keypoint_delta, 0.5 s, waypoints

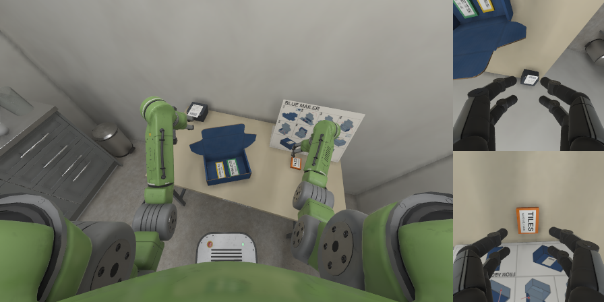R 420 745 448, 4 99 14, -95 0 30, 68, tips 18 -42 147, 18 42 147, -18 42 147, -18 -42 147. L -197 529 478, 0 82 57, -100 0 0, 38, tips 18 27 147, 18 -28 147, -18 -27 147, -18 27 147. Base. Head 0 57. Camera 1650, 0 84 54, 100 0 0

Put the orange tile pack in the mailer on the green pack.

R500585500505500500497500502t500500500i500500500m500500500r500500500 L500500500496500500505500500t500500500i500500500m500500500r500500500 B500500500
